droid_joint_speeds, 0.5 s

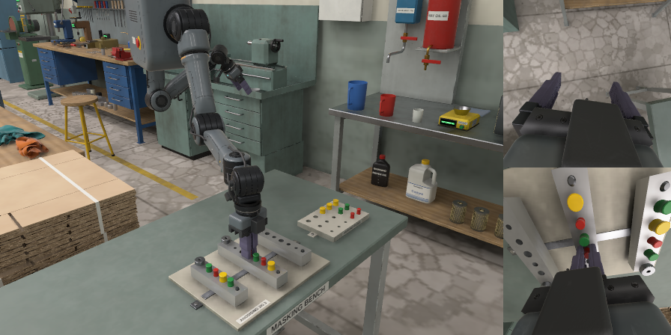R joints -2 22 96 69 1 -91 -25, -10 -760 882, 0 0 -100, -95 -32 0, 11. L joints -9 -6 4 135 -45 -92 38, 430 202 1085, 57 0 -83, 0 -100 0, 94. Torso joints 577. Base. Camera -405 -1616 1526, 40 83 -39, 90 -44 -2

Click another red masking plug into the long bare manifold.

[0.00, -0.01, 0.00, -0.01, 0.00, 0.01, 0.00, 0.77, 0.00, 0.00, 0.00, 0.00, 0.00, 0.00, 0.00, 0.00, 0.000, 0.000, 0.000, 0.000]
